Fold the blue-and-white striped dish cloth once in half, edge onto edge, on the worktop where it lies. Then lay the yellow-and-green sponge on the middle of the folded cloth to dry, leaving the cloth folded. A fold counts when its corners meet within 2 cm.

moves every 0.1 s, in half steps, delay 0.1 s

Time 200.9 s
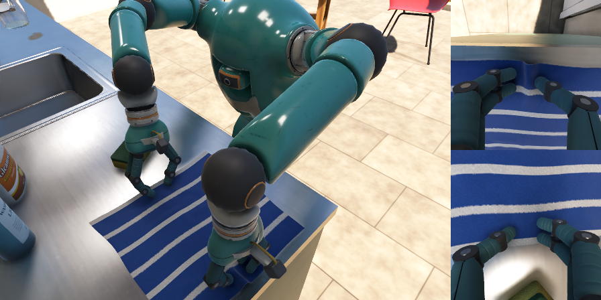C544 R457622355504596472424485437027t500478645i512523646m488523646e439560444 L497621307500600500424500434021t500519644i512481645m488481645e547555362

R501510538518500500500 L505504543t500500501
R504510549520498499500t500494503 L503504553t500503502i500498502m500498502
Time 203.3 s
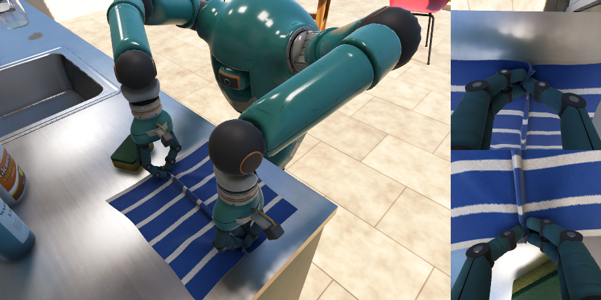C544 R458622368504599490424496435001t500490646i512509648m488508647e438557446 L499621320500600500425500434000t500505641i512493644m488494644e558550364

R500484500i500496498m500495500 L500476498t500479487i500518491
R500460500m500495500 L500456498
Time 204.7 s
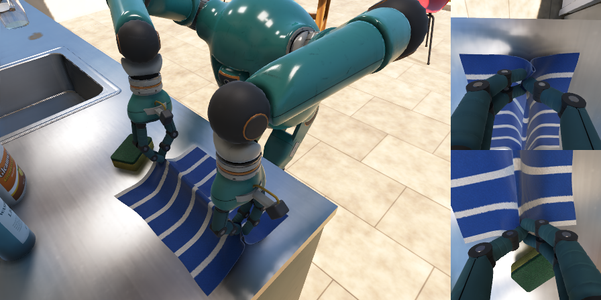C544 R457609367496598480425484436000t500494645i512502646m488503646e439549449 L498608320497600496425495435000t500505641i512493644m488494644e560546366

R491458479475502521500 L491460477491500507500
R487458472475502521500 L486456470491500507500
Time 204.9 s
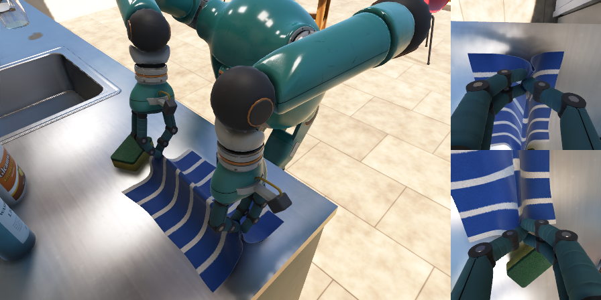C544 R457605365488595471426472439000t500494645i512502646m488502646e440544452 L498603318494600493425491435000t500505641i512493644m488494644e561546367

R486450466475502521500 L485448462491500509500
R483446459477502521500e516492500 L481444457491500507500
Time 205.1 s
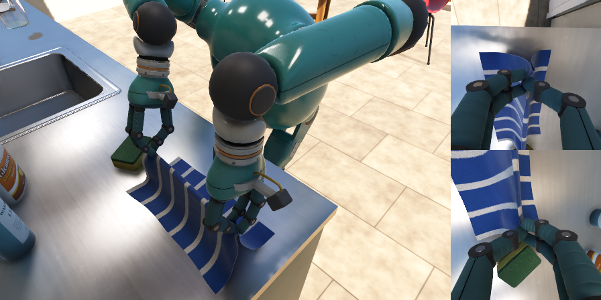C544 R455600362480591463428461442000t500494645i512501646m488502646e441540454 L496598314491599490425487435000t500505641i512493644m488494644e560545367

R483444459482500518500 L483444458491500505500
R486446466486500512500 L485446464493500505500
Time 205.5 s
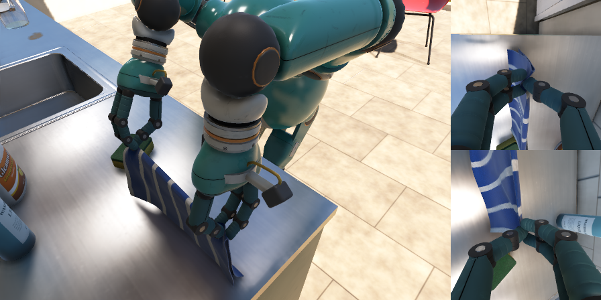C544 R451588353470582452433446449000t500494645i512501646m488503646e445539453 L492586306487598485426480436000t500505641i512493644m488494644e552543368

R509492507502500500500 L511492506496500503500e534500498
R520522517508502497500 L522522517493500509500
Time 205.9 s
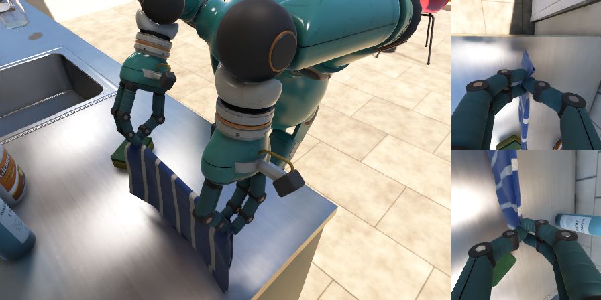C544 R454588355470584454433447448000t500494645i512501646m488502646e447538453 L495586308483597481427474437000t500505641i512493644m488494644e558543368

R545554540511500495500e492506499 L547558544493500511500
R547556542511500495500e490508499 L548558547493500509500
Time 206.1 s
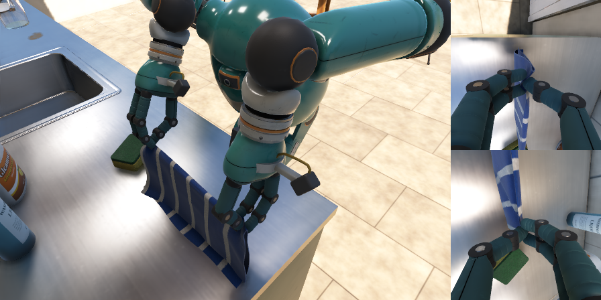C544 R459593359471586458432451446000t500494645i512501646m488502646e446539452 L500591312479595478428470438000t500505641i512493644m488494644e570546368

R549558545511502495500e489516494 L550558549495502509500
R549556543508502497500 L548556549495502507500
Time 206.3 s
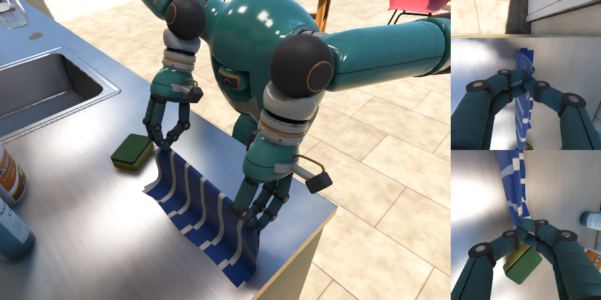C544 R465599364473588461431454444000t500494645i512501646m488502646e445540452 L506598317476594475429466439000t500505641i512493644m488494644e582554367

R549558543506500497500 L548558547497500506500
R549554543506500497500 L549556545497500506500
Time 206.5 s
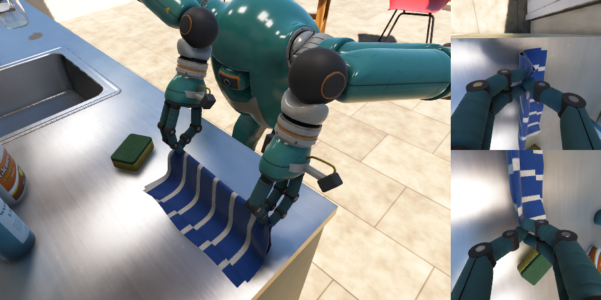C544 R470606369473589464430456443000t500494645i512501646m488502646e444542452 L511604321473593474429463440000t500505641i512493644m488494644e591565366

R547552540 L547554542498500504500
R544550536504500499500 L541550538498500502500
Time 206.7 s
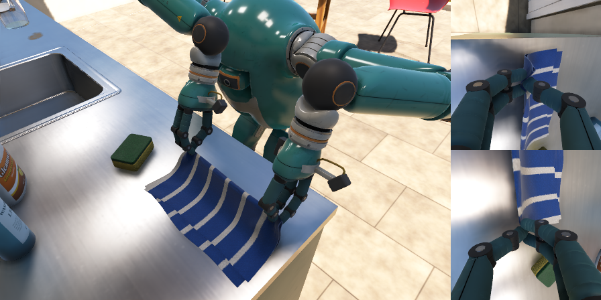C544 R475611373474590465430458442000t500494645i512501646m488502646e444542451 L516610326471592473430460440000t500505641i512493644m488494644e598578366

R534542531 L534542531
R523532521e511500495 L525532523500500500500
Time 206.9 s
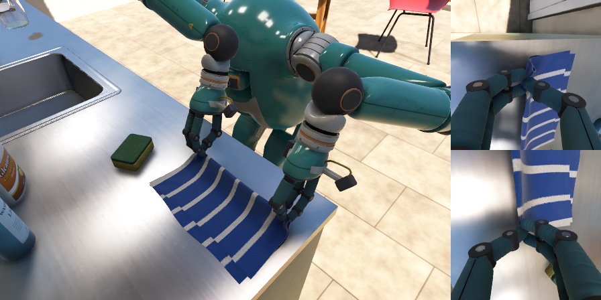C544 R480617377475591466430459442000t500494645i512501646m488502646e446543450 L521615330471591472431459440000t500505641i512493644m488494644e603587368

R513518512 L512518514
L503506504
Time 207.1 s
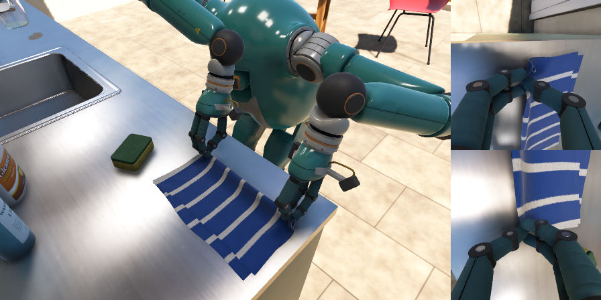C544 R482620379475591466430459442000t500494645i512501646m488502646e447543450 L523618332471591472431459440000t500505641i512493644m488494644e606593370

hold
R500500500
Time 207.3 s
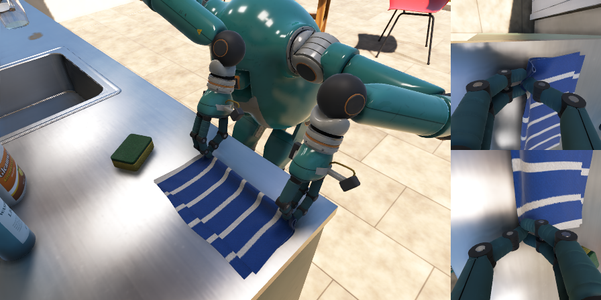C544 R482620379475591466430459442000t500494645i512501646m488502646e447543450 L523618332471591472431459440000t500505641i512493644m488494644e606593371

R498496498 L498496498
R487482490 L487482488502500496500
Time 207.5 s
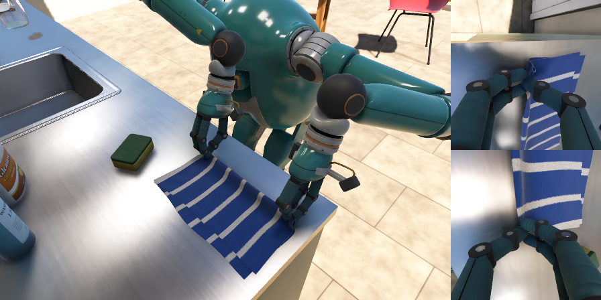C544 R482620379475591467430459442000t500494645i512501646m488502646e447543450 L523618332471591472431460440000t500505641i512493644m488494644e606593371

R474464481500500498500 L475466477505500493500
R463450471501500496500 L462452467507500491500
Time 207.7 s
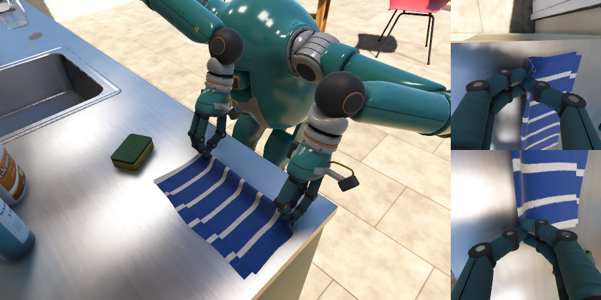C544 R481617378475591467430459442000t500494645i512501646m488502646e446543450 L522616330472592473430461440000t500505641i512493644m488494644e605591370

R460444467 L456444464509500491500
R458440466500500498500 L455442462507500489500
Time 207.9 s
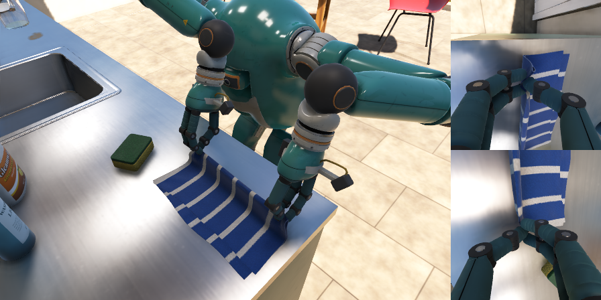C544 R476612375477591467429460442000t500494645i512501646m488502646e444542451 L517610327476594476429466439000t500505641i512493644m488494644e600581367

R458440466500500498500e495494507 L455442460507500489500
R458442466501500496500e499496504 L453442458507498491500
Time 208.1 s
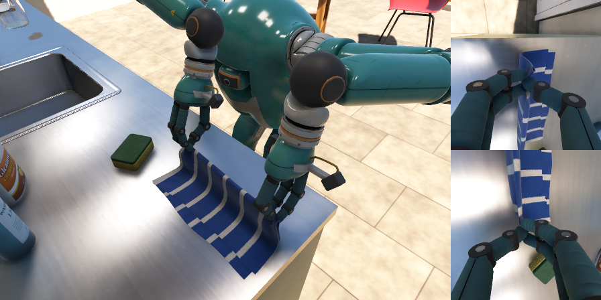C544 R472605371477592467429461441000t500494645i512501646m488502646e443542451 L512604323480596479427471438000t500505641i512493644m488494644e593567366

R458444466 L453446458505498493500e408410510
R460452469500498498500 L457454462505500493500e410438507
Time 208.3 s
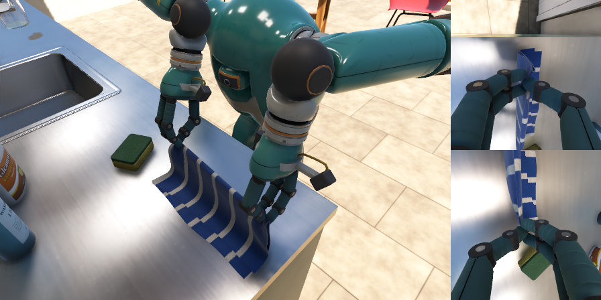C544 R467599367479592467428462441000t500494645i512501646m488502646e443542452 L507598319483597481427475437000t500505641i512493644m488494644e584554367

R463462473 L460462465503500494500
R471474476 L467474472
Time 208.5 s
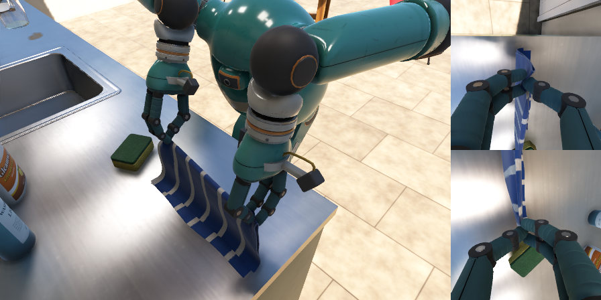C544 R463594364480592467428463441000t500494645i512501646m488503646e444542451 L502593315486598483426478436000t500505641i512493644m488494644e573547368

R478484481 L477484479500500498500
R487492488 L488492486
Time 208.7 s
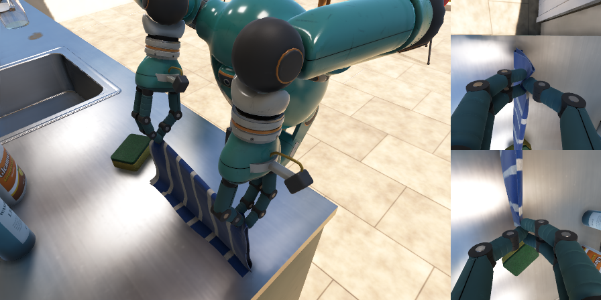C544 R460592362480592467429463441000t500494645i512501646m488503646e444543450 L499591312487598483426479436000t500505641i512493644m488494644e566544368

hold
hold
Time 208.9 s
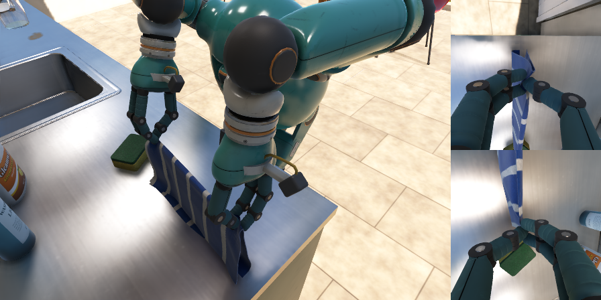C544 R459591361480592467429463441000t500494645i512501646m488503646e445544450 L498590311487598484426480436000t500505641i512493644m488494644e562543369

hold
R500498500
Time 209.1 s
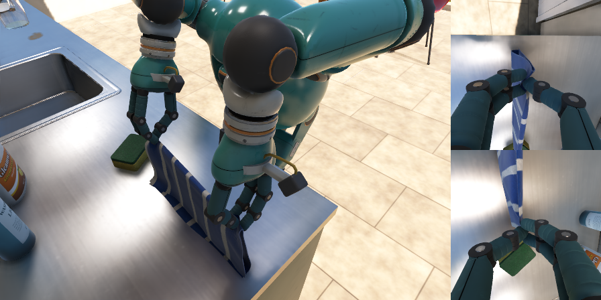C544 R459591361479592467429463441000t500494645i512501646m488503646e445544450 L498590311487598483426479436000t500505641i512493644m488494644e562543369

hold
hold
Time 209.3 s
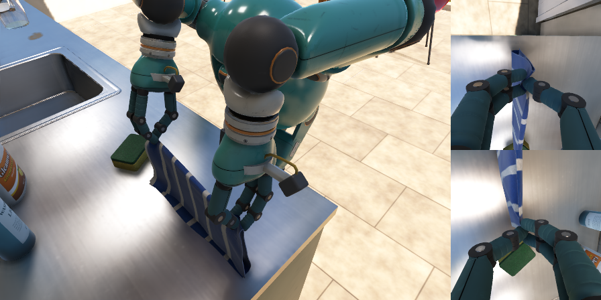C544 R459591360479592467429463441000t500494645i512501646m488503646e445544450 L498590311487598483426479436000t500505641i512493644m488494644e562543369

hold
hold
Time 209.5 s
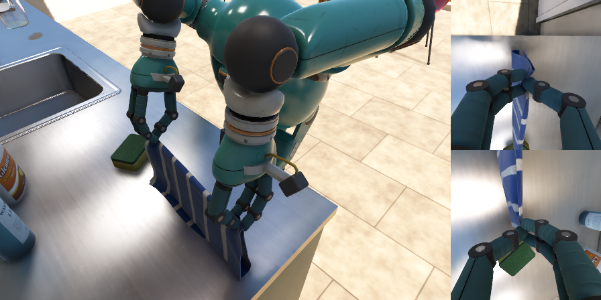C544 R459591361479592467429463441000t500494645i512501646m488503646e445544450 L498590311487598483426479436000t500505641i512493644m488494644e562543369

hold
hold
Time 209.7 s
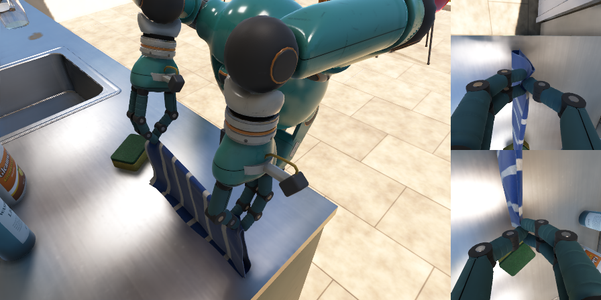C544 R459591360479592467429463441000t500494645i512501646m488503646e445544450 L498590311487598483426479436000t500505641i512493644m488494644e562543369

hold
hold
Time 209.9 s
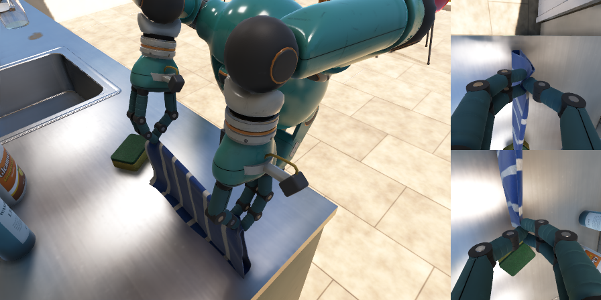C544 R459591361479592467429463441000t500494645i512501646m488503646e445544450 L498590311487598483426479436000t500505641i512493644m488494644e562543369

hold
hold
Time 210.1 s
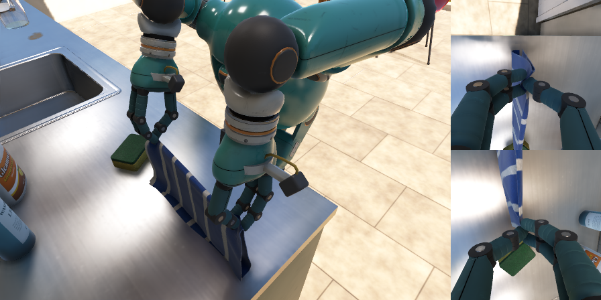C544 R459591361479592467429463441000t500494645i512501646m488503646e445544450 L498590311487598483426479436000t500505641i512493644m488494644e562543369

hold
hold
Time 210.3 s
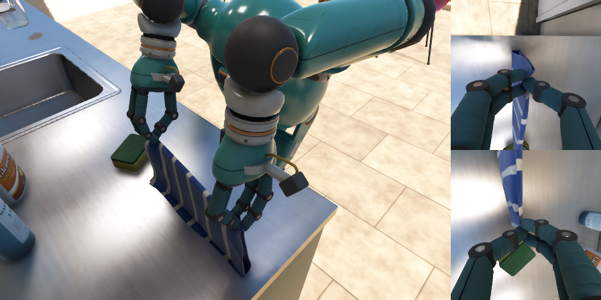C544 R459591361479592467429463441000t500494645i512501646m488503646e445544450 L498590311487598483426479436000t500505641i512493644m488494644e563543368

R509512509 L513512510498500504500
R520524519500502502500 L525524521495500507500
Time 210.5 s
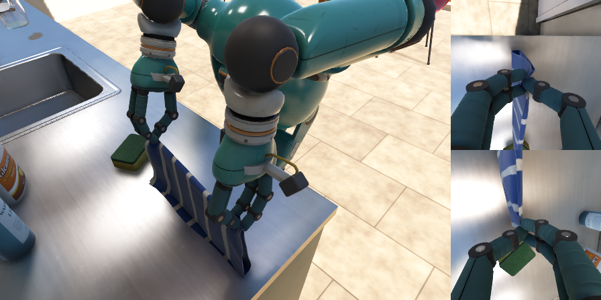C544 R459591361479592467429463441000t500494645i512501646m488503646e445544450 L498590311487598483426479436000t500505641i512493644m488494644e563543368

R531536526 L537536529493500511500
R538544533499500504500 L542544536493500511500
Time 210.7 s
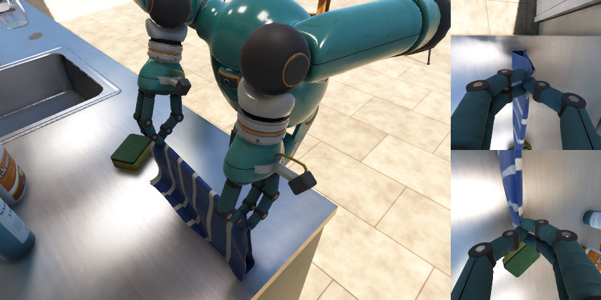C544 R462594363478592467429462441000t500494645i512501646m488502646e444543450 L501593314484597481427475437000t500505641i512493644m488494644e569545368

R542552536e497490508 L541552540493502511500
R543556538500500502500 L541554540493502511500
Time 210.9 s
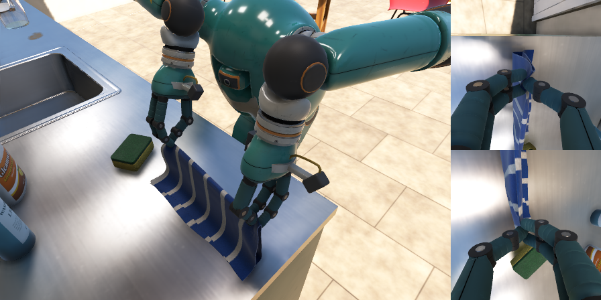C544 R466599367477591466429461441000t500494645i512501646m488502646e443543451 L506598318479595478428470438000t500505641i512493644m488494644e580551367

R543558538502502502500 L543556538493500511500
R543558538 L541554538493500509500e564622500
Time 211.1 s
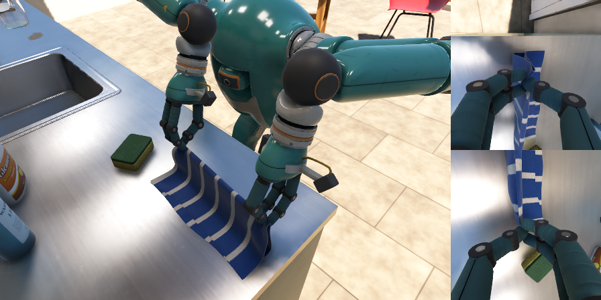C544 R471606371476591466429460442000t500494645i512501646m488502646e443542452 L510604322475594476429465439000t500505641i512493644m488494644e590562366

R540554533500500502500 L538552535495500507500e551602511
R536550531 L534548531498500504500
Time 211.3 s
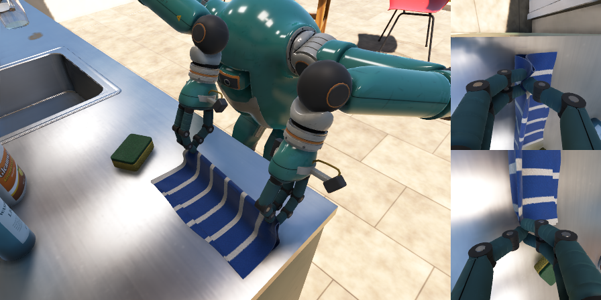C544 R476612375475591467429460442000t500494645i512501646m488502646e444542451 L515610326472592473430461440000t500505641i512493644m488494644e597576366

R531542526 L529540526498500502500
R522530519502500500500 L520530519
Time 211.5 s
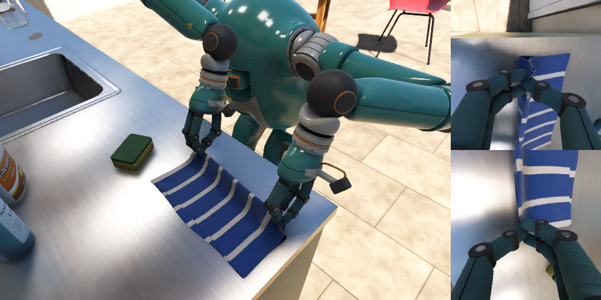C544 R479617378475591466430459442000t500494645i512501646m488502646e445542451 L518615329471591472431460440000t500505641i512493644m488494644e602585367

R511516509 L511516509
R503506504 L504504502
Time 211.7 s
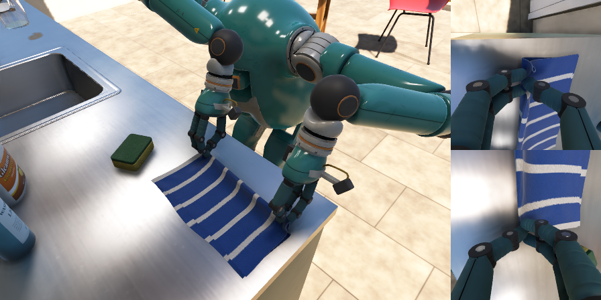C544 R481619380475591467430459442000t500494645i512501646m488502646e446543450 L520618330471591472431459441000t500505641i512493644m488494644e604590369

hold
hold
Rt500526482i500479487m500480488 L500500502t500480488
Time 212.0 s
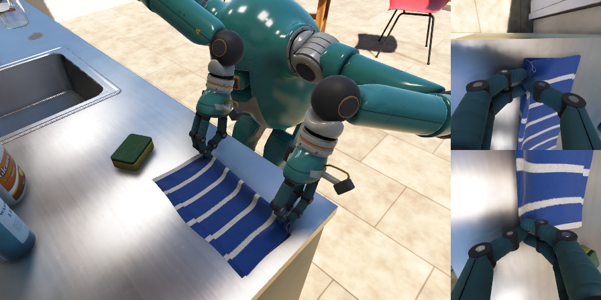C544 R482620380475591467430459441000t500494645i512501646m488502646e446543450 L521618331471591472431459440000t500505641i512493644m488494644e604591369

Rt500512492i500494495m500494495 Lt500488493i500511495m500509495
R502500502t500481501i500524502m500524502 L502500502t500505501i500496500m500495500
R504498502t500458501i500539502m500540502 L504500502t500518504i500485502m500484502
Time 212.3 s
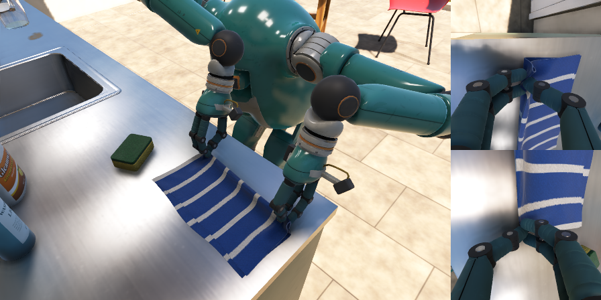C544 R482620380475591467430459441000t500494644i512501646m488503645e446543450 L521618331471591472431459440000t500505642i512493644m488494644e604591369

R504496502t500452501i500549501m500548501 L504498502t500521504i500483502m500482502
R505494505t500467500i500535499m500533499 L504494502
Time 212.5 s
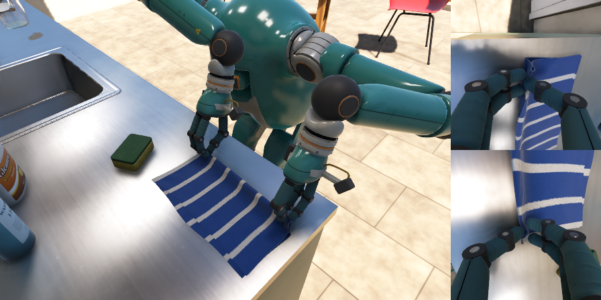C544 R482620380475591467430460441020t500481645i512517647m488518647e446543450 L521618331471591472431459440002t500509642i512490644m488490644e605591369

R507494507t500479499i500518498e494506499 L505488505t500507501i500494501m500493501
R509488507t500484499m500505499e492508499 L507482505
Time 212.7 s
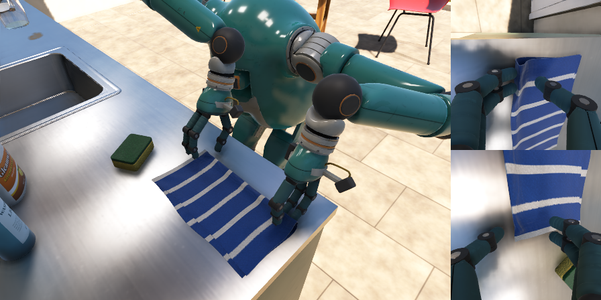C544 R482618380475591467430459442069t500459645i512544647m488545647e446542450 L521617331471591472431459440027t500523645i512479646m488479646e605592369

R509474507t500487499i500501500m500501500 L509468507
R507456509498502500500t500495499 L511454506t500499500
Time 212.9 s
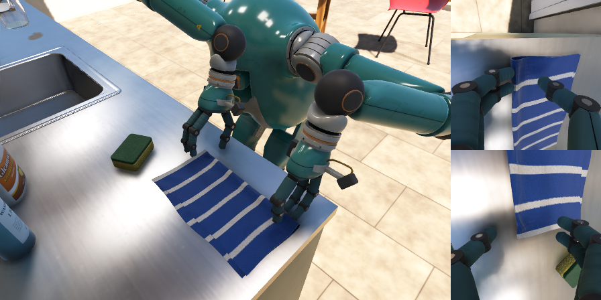C544 R483617381475591467430460441084t500449645i512550646m488550646e445543450 L522616332471591472431460440031t500525646i512477647m488477646e605592370

R492448515493514495500t500503500e478488515 L515448496504500497500m500501500
R475450519489524489500t500506501e457492523 L522448483507500493500
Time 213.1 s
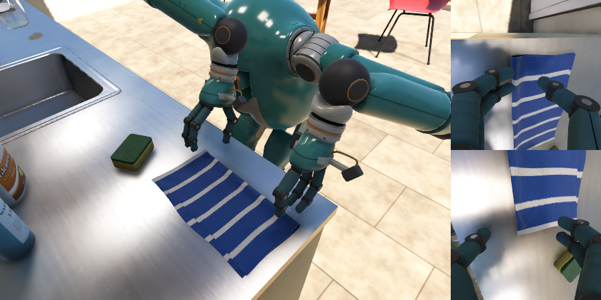C544 R484613382475591467429459442090t500443644i512550646m488550646e445542451 L523611333470591472431459440031t500525646i512477647m488476646e604591369

R459456517488530484500 L532446468509500491500
R455458518488532484500 L542444457509500489500
